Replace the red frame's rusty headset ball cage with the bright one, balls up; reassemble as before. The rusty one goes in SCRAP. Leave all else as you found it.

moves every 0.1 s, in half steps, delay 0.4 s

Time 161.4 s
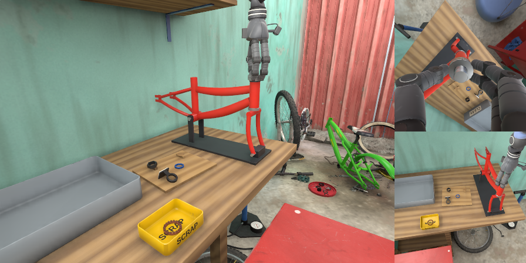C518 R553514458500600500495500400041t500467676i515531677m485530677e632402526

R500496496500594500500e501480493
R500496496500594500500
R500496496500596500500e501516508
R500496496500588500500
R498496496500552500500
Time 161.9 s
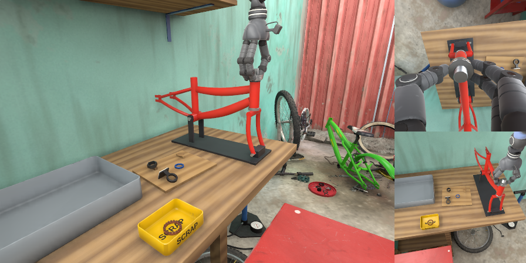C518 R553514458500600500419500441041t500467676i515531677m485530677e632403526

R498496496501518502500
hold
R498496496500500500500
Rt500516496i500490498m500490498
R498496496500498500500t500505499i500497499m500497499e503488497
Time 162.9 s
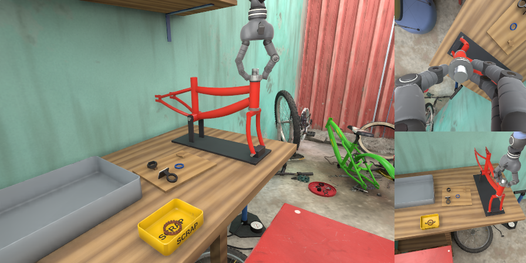C518 R553514458500600500401500514042t500466676i515531677m485530678e631403526

R501498497500404500500t500499499
R501496497500404500500e502488495
R503496497500404500500m500501500
R503496497500404500500t500500501i500501500m500502500e504484494
R501498497500404500500t500500501
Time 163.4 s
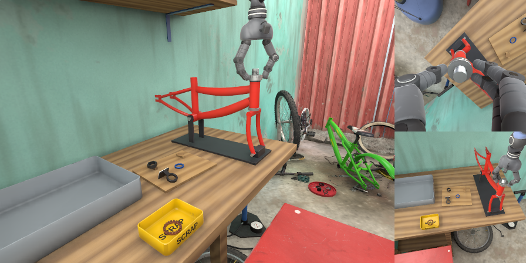C518 R553514458500600500402500483050t500462676i515535678m485534678e632397524

R501498497500406500500
R501498497500408500500e501486493
R501496497502410499500i500501500e498496496
R501496497502408499500
R501498497500406500500
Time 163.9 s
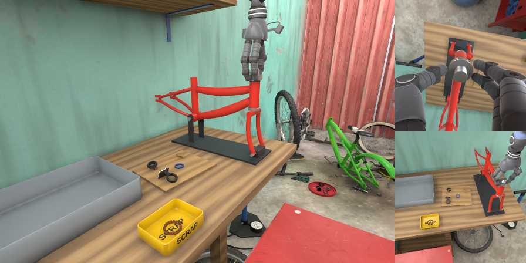C518 R553514458500600500452500412052t500462676i515536678m485536678e633393522

R501498497500404500500e502488495
R503498497500404500500
R502496495500402500500
R503496497500400500500e500484491
R501496497500400500500
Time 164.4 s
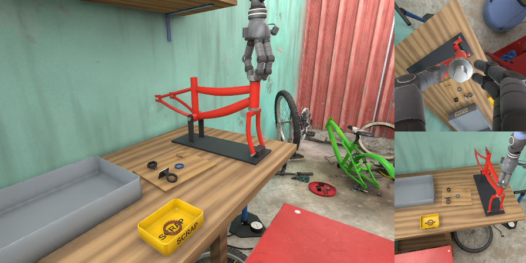C518 R553514458500600500534500406052t500462676i515537678m485536678e633391521

R501496497500400500500
R501498497500400500500e499484487
R501498497502400499500
R503498497502400499500
R500496496500400500500e502484488
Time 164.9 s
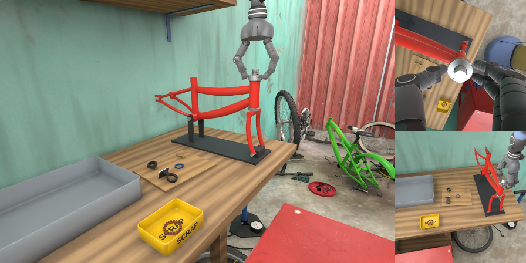C518 R553513458500600500595500469052t500462676i515537678m485536678e633386519

R501496497500400500500
R503496497500400500500e501482487
R504498498499400498500
R501496497499398498500e501482487
R501498497500400500500t500504500i500497500m500497500
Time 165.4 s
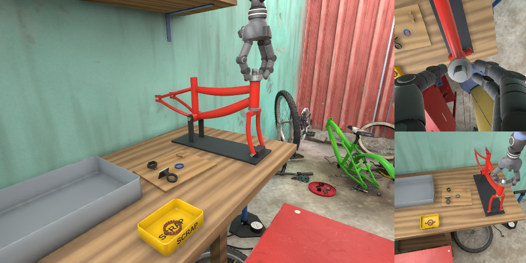C518 R553514457500600500582500557052t500462677i515537678m485536678e633381515

R501496497500400500500t500505500i500496500m500496500e500480485
R501498497500400500500t500505500m500496500
R501498497500426500500t500500499i500496501m500496501
Rt500499500i500496501m500496501e501510506
R501496497500494500500t500501500i500501500m500501500e501522517
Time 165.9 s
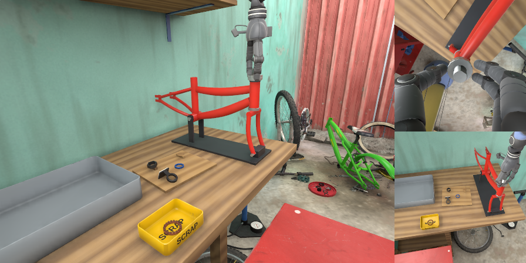C518 R553514457500600500503500600051t500463677i515536678m485536678e633375511

Rt500511498i500495498m500495498e498526520
R501498497500526500500t500519495i500489496m500489496
R501498497500566500500t500523493i500485496m500484496
R501496497501592502500m500486496
R501496497501600502500t500522493i500485496m500485496
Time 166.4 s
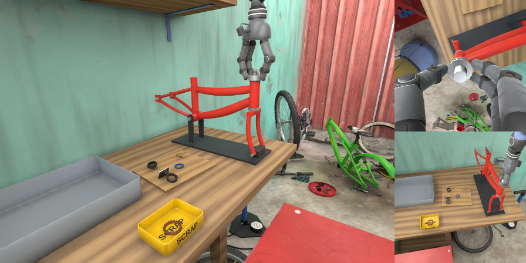C518 R553514457500600500453500588046t500463677i515532678m485531679e634374510

R501496497500602500500e497524514
R502496499500602500500
R501496497502602499500
R501496497500602500500e497524514
R501496497501602502500
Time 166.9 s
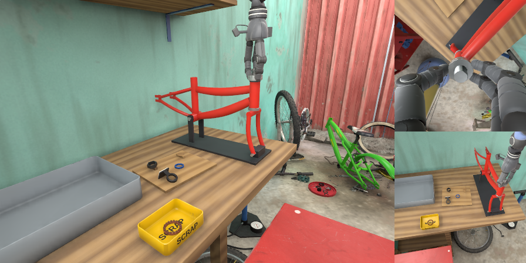C518 R553514457500600500509500600041t500467676i515530677m485530677e633380515

R502496499501602502500
R504496498500600500500e497522512
R504496498500596500500
R503496497502596499500
R503496497500596500500e498520510
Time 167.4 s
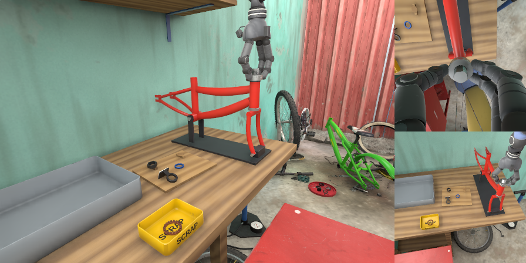C518 R553514457500600500585500552041t500467676i515530677m485530677e633385518

R503496497500596500500
R503496497501596502500e499516507
R503496497500592500500e500502500
R503496497500590500500
R503496497502592499500e499512507
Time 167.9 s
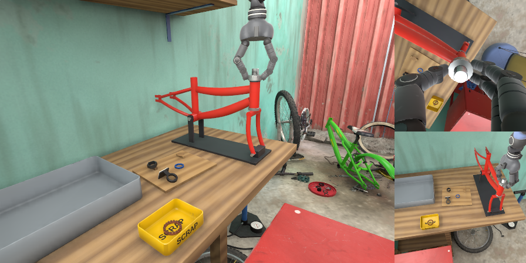C518 R553514458500600500594500466041t500467676i515530677m485530677e633390521

R503496497500596500500
R503496497500596500500e498520510
R503496497501596502500
R502496495503596501500e496516506
R502496495500598500500
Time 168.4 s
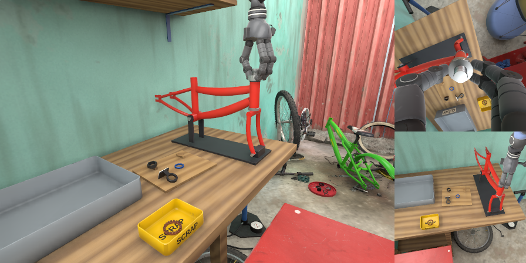C518 R553514458500600500536500407041t500467676i515530677m485530677e633392522

R500496496500598500500e497518508
R500496496500598500500
R500496496500596500500e496518506
R500496496500596500500
R500496496500596500500e499518507
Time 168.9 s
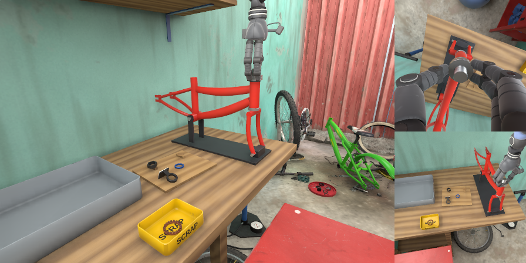C518 R553514458500600500450500414041t500467676i515530677m485530677e632397524

R500496496501594502500
R500496496501564502500
R500496496500526500500
hold
hold
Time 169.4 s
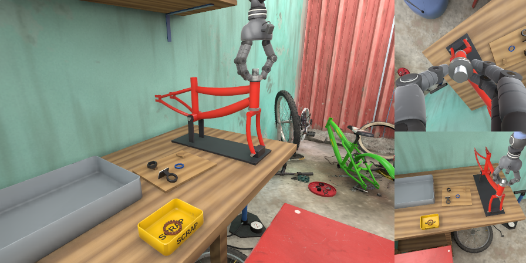C518 R553514458500600500403500476041t500467676i515530677m485530677e632401526

Rt500519494i500488497m500487497e502488495
R501496497500498500500t500508498i500495499m500495499e503478492
R500496496500496500500t500499500i500501500m500501500e503478492
R499496498500490500500t500498500i500502500m500502500e503482492
R501496497500458500500t500497500i500503500m500503500e501488493
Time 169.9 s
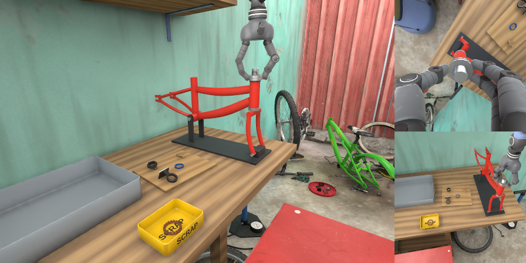C518 R553514458500600500401500515041t500467676i515530677m485530677e632403526

R501496497500424500500t500497500i500503500m500503500
R501498497500406500500m500503500e502486495
R501498497500402500500
R503496497500404500500i500502500m500502500e500486491
R503498497502404499500m500502500
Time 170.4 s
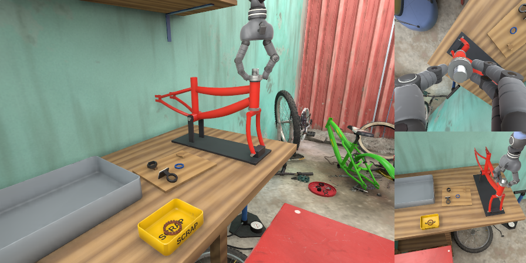C518 R553514458500600500400500501047t500463677i515532677m485532678e632397524

R501496497500404500500i500502500e500486491
R501498497500404500500e500502500
R501498497500408500500
R501498497500410500500
R501496497502408499500e499488494
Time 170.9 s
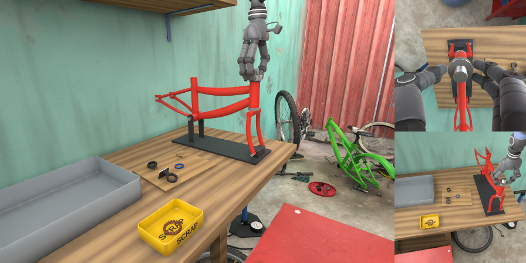C518 R553514458500600500435500424052t500462677i515535678m485536678e633392522

R503496497502406499500
R502496495500404500500e500484491
R501498497499402498500
R501496497500400500500e500486489
R501498497500398500500
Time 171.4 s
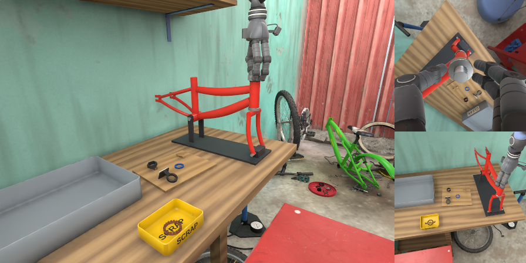C518 R553514458500600500516500401053t500462677i515537678m485537678e633390521

R503496497500400500500e502484490
R503498497500402500500
R501498497500400500500e502482488
R501496497500400500500
R501496497500400500500
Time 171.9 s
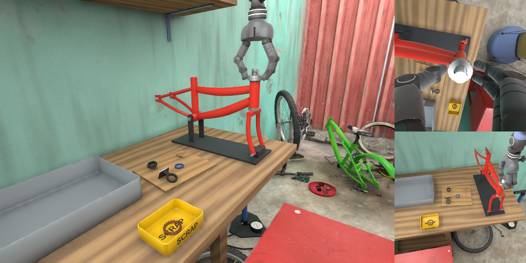C518 R553514458500600500588500452053t500462677i515537678m485537678e633385518

R503498497500398500500e498482486
R501498497500400500500
R501496497500400500500
R503498497500402500500e500482485
R501496497500402500500
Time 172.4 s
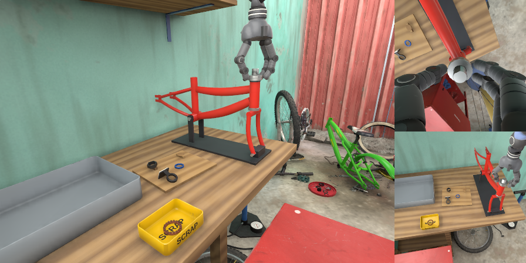C518 R553514457500600500591500542053t500462677i515537678m485537678e633380515

R501496497502400499500t500504500i500497500m500496500
R501498497500400500500t500505500i500496500e497482484
R501498497500400500500t500505500m500496500
R501496497500426500500t500499500i500496501m500496501
R504496498500466500500t500499500i500496501m500496501e498512505
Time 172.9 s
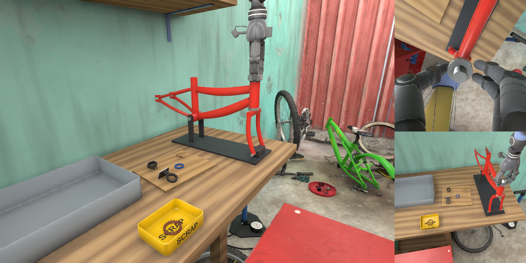C518 R553514457500600500522500598053t500461677i515537678m485537678e633374510

Rt500502499i500501500m500499500e500524520
R501498497t500512497i500495498m500494498e499528522
R500498496500526500500t500519495i500489496m500488496e495552539
R500498496500562500500t500523493i500485496m500485495e495560544
R501498497500588500500
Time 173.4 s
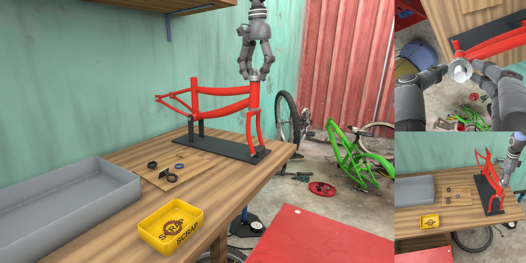C518 R553514457500600500453500588046t500463677i515532678m485532679e633370507

R501496497502598499500t500522493i500485496m500484495
R501496497503602501500
R501496497501602502500e500524515
R501496497501600502500
R501496497500600500500
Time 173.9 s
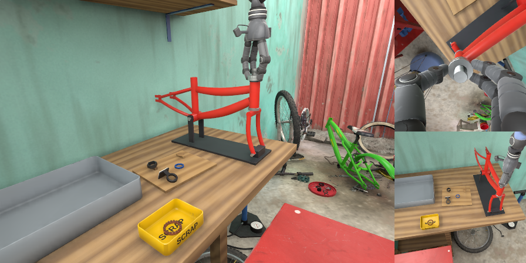C518 R553514457500600499489501599041t500467676i515530677m485530677e633380515

R502496499500602500500e499524513
R502496499500600500500
R502496499500598500500e498520510
R502496499500598500500
R504496498503596501500
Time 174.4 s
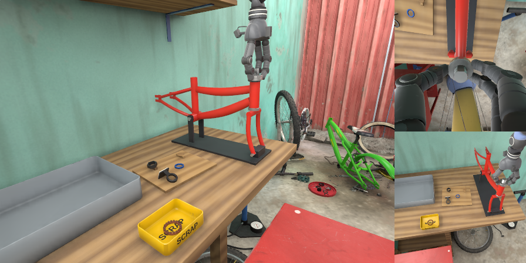C518 R553514457500600500573500568041t500467676i515530677m485530677e633386519

R504496498502594499500e497518508
R503496497500592500500e498502501
R504496498500592500500e500500500
R504496498501594502500
R503496497500594500500e500520509
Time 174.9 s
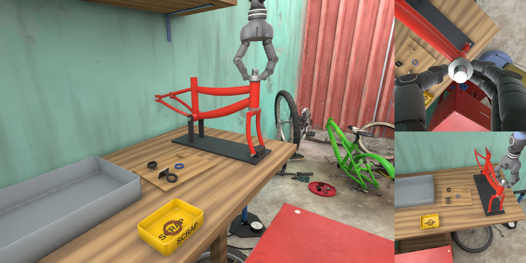C518 R553514457500600500599500485041t500466676i515530677m485530677e633391521

R503496497500596500500
R503496497500596500500e497518508
R503496497500596500500
R503496497500596500500
R503496497500596500500e496520506
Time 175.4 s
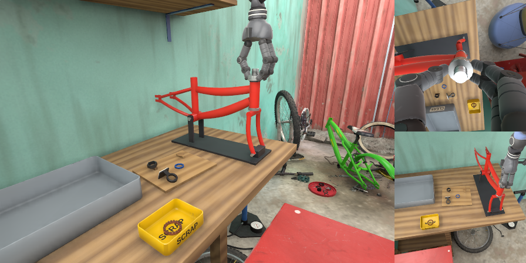C518 R553514458499600500560500420041t500466676i515530677m485530677e633393522

R502496495500598500500
R502496495502596499500e496516506
R502496495500596500500
R502496495501596502500e499516507
R502496495501598502500
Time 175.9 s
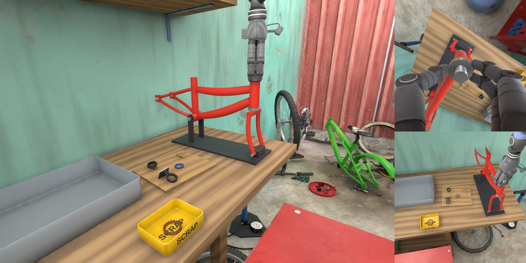C518 R553514458500600500468500405041t500467676i515530677m485530677e632398525

R500496496500596500500e498516505
R500496496500594500500
R500496496500568500500
R500496496500530500500
hold
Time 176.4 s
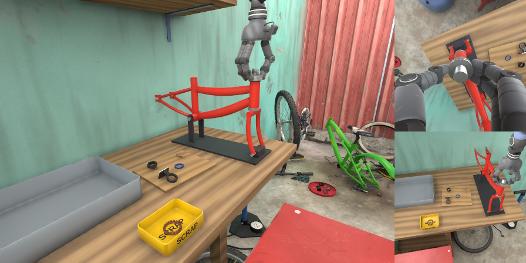C518 R553514458500600500409500458041t500467676i515530677m485530677e632402526

hold
Rt500515496i500490498m500490498e503488497
Rt500503499i500498499m500498499e503478492
Rt500499500i500501500m500501500e503478492
R500496496500490500500t500498500i500502500m500502500e504482494
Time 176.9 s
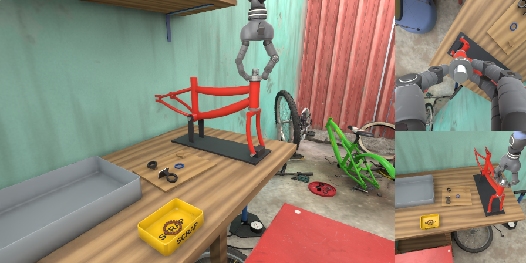C518 R553514458500600500401500514041t500467676i515530677m485530677e631404527

R501496497500458500500t500497500i500503500m500503500e504484494
R501496497500422500500i500503500m500503500
R501496497500404500500t500498500e503488497
R501498497500402500500t500499500i500502500m500503500
R501498497500404500500i500502500e502486495
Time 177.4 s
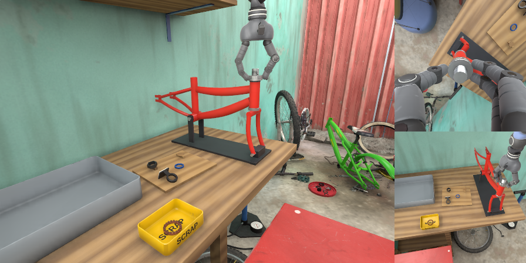C518 R553514458500600500401500513045t500465676i515532677m485531678e632399525

R503498497500404500500
R503496497500404500500e501486493
R501498497500404500500m500501500
R501496497502408499500
R501498497502410499500
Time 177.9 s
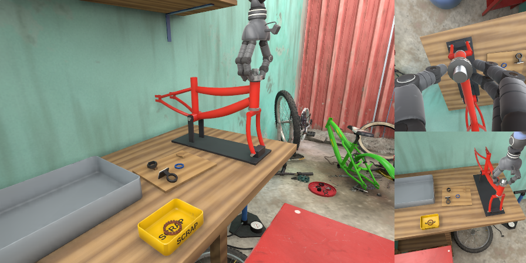C518 R553514458500600500423500436052t500462676i515535678m485536678e632395523

R501498497500408500500
R501498497500406500500
R503496497500404500500
R503496497500404500500e501488493
R501496497500404500500
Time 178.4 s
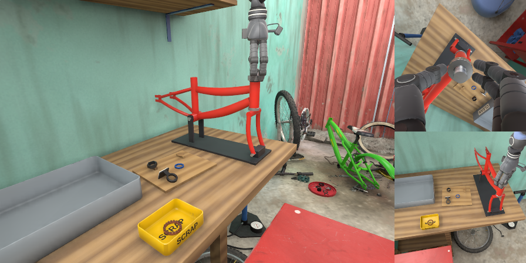C518 R553514458500600500498500400053t500462676i515536678m485537678e632391521

R501496497500402500500
R501498497502400499500e500484489
R501498497502400499500
R500496496500400500500e501482487
R503498497499400498500
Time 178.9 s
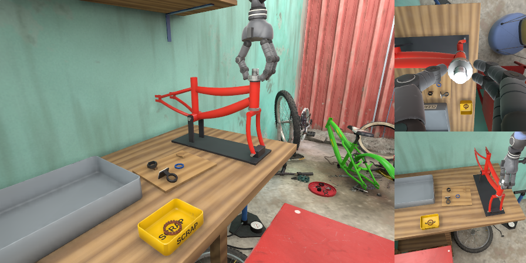C518 R553514458500600500576500435053t500462676i515536678m485537678e633388520

R503496497500400500500e499484487
R501496497500400500500
R501496497500400500500e502482490
R501498497500400500500
R501498497500402500500e500482485
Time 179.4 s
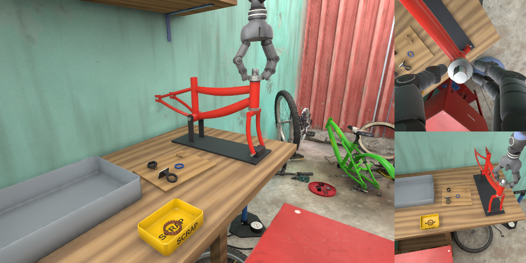C518 R553514457500600500598500522053t500462676i515536678m485537678e633383516

R503498497500400500500
R503496497500400500500t500503500i500498500m500497500
R501496497500398500500t500505500i500496500m500496500e497480484
R501498497501400497500m500496500
R501498497500422500500t500499500i500496500m500496500
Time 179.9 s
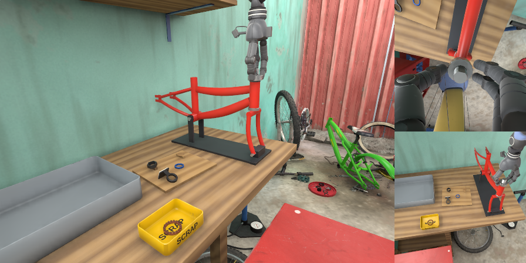C518 R553514457500600500541500591053t500462676i515536678m485537678e633377512

R501498497500462500500i500496500m500496500e501510508
Rt500504499i500499500m500498500e501522517
Rt500514497i500493498m500492498e498526520
R501496497500524500500t500522494i500487496m500487496
R501496497500562500500t500523493i500485496m500485496
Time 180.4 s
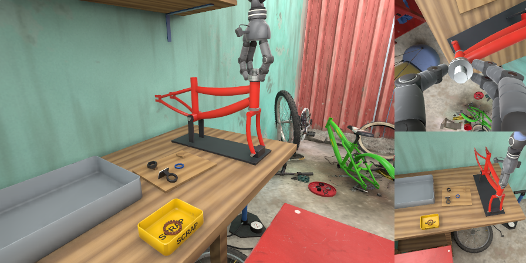C518 R553514457500600500457500590046t500464677i515532677m485533678e633371508

R501496497501590502500t500523493i500485496m500484496
R501496497501600502500t500522493
R501496497500602500500e498524516
R501496497500600500500i500485496
R501496497502602499500
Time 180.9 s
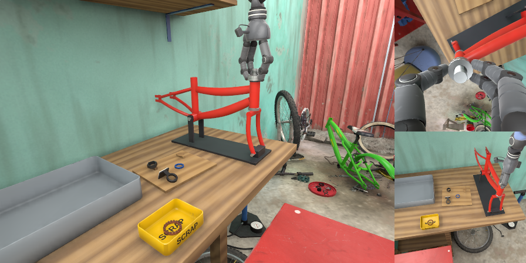C518 R553514457500600500472501596042t500466676i515530677m485531677e633377512

R501496497501602502500e497524514
R502496499501600502500
R502496499501600502500
R502496499500600500500e498522512
R501496497500598500500
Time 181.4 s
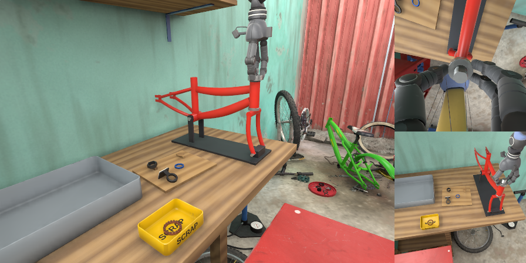C518 R553514457500600500560500580042t500466676i515530677m485530678e633383516

R503496497500596500500
R503496497500596500500e498520512
R503496497501596502500
R503496497503594501500
R503496497500592500500e498512505
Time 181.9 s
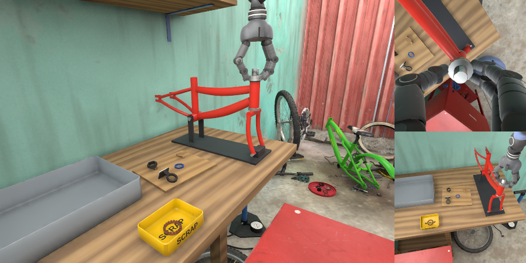C518 R553514457500600500600500502042t500466676i515530677m485530678e633388519

R503496497500590500500e500500500
R503496497500592500500
R503496497500594500500e499514507
R503496497500596500500
R503496497503598501500
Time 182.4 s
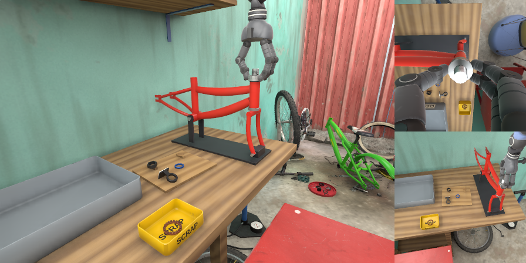C518 R553514458500600500566500425042t500466676i515530677m485530678e632392522

R503496497501598502500e499518507
R502496495500596500500
R502496495500596500500
R500496496500596500500e497520508
R500496496500596500500
